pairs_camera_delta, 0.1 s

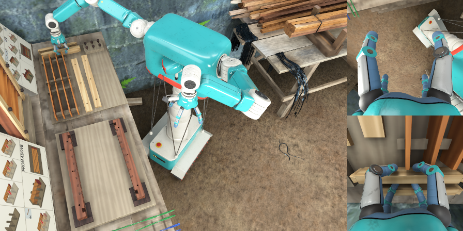R -710 -415 1737, -6 59 81, -92 -34 18, 46, tips 0 -30 123, 30 0 123, 0 29 123, -29 0 123. L 49 -10 1135, -6 58 81, -83 -48 28, 126, tips 0 73 123, 73 0 123, 0 -73 123, -73 0 123. Base. Camera 1253, 6 -58 -81

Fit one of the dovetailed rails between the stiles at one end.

R: position x=+0 y=+1 z=+2 rotation rx=-0.2 ry=+0.1 rz=-0.2 grip=-1 thumb thumb_x=+0 thumb_y=+2 thumb_z=+0 index index_x=-2 index_y=+0 index_z=+0 middle middle_x=+0 middle_y=-2 middle_z=+1 ring ring_x=+2 ring_y=+0 ring_z=+0 | L: position x=-1 y=+0 z=+0 | base forward=+0 left=+0 turn_left=+0.0
